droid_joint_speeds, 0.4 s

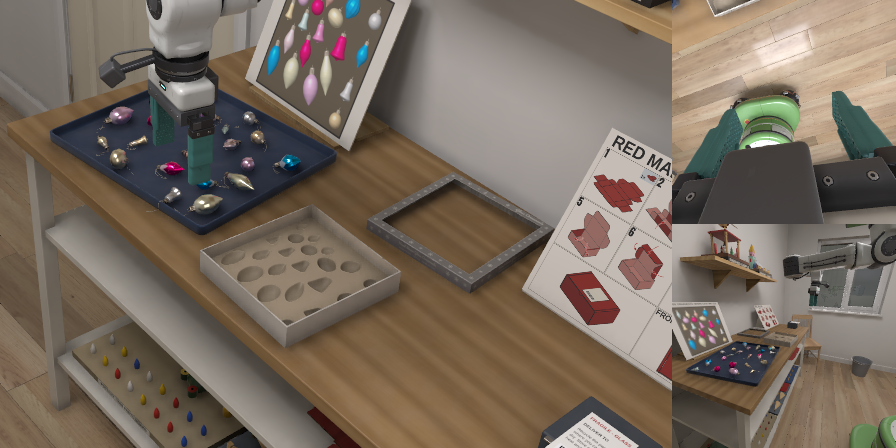R joints -18 81 85 110 -83 -98 -92, 654 -250 332, 0 0 -100, 0 -100 0, 94. Torso joints 549. Base. Camera 130 -1312 1087, 48 65 -59, 83 -54 9

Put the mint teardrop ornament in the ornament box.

[0.00, 0.00, 0.00, 0.00, 0.00, 0.00, 0.00, 0.00, 0.000, 0.161, -0.007, 0.104]
